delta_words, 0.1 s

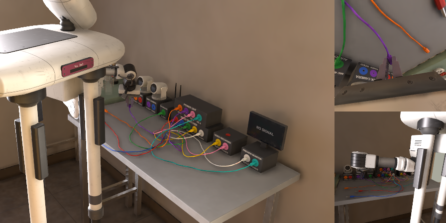R -157 801 1932, 0 93 37, -100 0 -1, 11. Base. Camera 1729, 2 40 92, 100 -6 0

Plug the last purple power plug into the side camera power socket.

R right 13 up 6 away 29 cw 15 close 11 B500500500
